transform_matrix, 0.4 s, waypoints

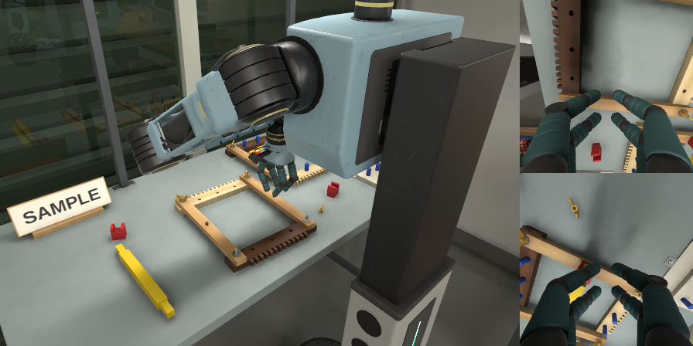R 469 -389 106, 0 1 -100, -91 -42 -1, 14, tips 19 -15 131, 19 15 131, -19 15 131, -19 -15 131. L 266 1 107, 0 0 -100, 100 3 0, 15, tips 19 16 131, 19 -15 131, -19 -15 131, -19 15 131. Base. Camera -341 589 641, 65 -57 -50, -66 -76 1
right matrix: 0.421 -0.907 0.002 0.469 -0.907 -0.421 0.010 -0.389 -0.008 -0.006 -1.000 0.106; gripper: 0.014; thumb: 0.019 -0.015 0.131; index: 0.019 0.015 0.131; middle: -0.019 0.015 0.131; ring: -0.019 -0.015 0.131
left matrix: -0.033 0.999 0.003 0.266 0.999 0.033 0.005 0.001 0.005 0.004 -1.000 0.107; gripper: 0.015; thumb: 0.019 0.016 0.131; index: 0.019 -0.015 0.131; middle: -0.019 -0.015 0.131; ring: -0.019 0.015 0.131
base: 0.000 0.000 0.000

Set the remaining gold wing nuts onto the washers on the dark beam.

right matrix: 0.424 -0.906 0.004 0.473 -0.906 -0.424 0.003 -0.440 -0.001 -0.004 -1.000 0.105; middle: -0.019 0.016 0.131
left matrix: -0.032 0.999 0.003 0.267 0.999 0.032 0.005 0.001 0.005 0.003 -1.000 0.106; thumb: 0.019 0.015 0.131
